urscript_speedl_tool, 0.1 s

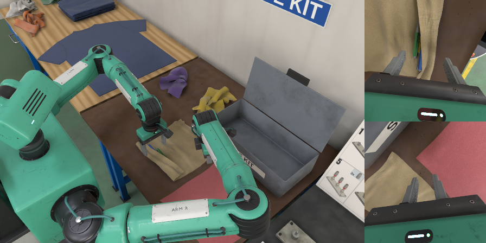R 82 943 731, 9 99 6, 16 5 -99, 30. L -131 947 787, 1 100 0, -79 1 -62, 81. Base. Camera 1012, -1 71 70, 100 2 0

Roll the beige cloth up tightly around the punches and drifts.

speedl(in_tool([0.032, -0.023, 0.010, 0.13, 0.26, -0.57]), a=5) # right
rq_move(185) # right
speedl(in_tool([0.008, -0.003, 0.021, 0.00, 0.00, 0.00]), a=5) # left
rq_move(63) # left
set_base([0.000, 0.000, 0.00])
